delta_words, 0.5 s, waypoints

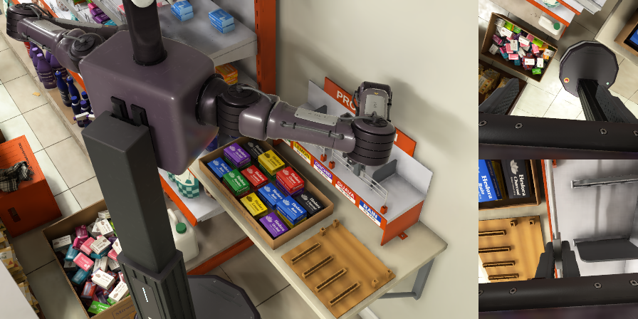R 298 1205 1108, 0 100 0, 82 0 57, 9. L -385 1182 1375, 0 100 0, 86 0 -52, 110. Base. Camera 2240, -4 72 70, 100 5 0

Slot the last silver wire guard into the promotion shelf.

R down 29 near 1 tipaway 0 close 9 L right 0 B500500500
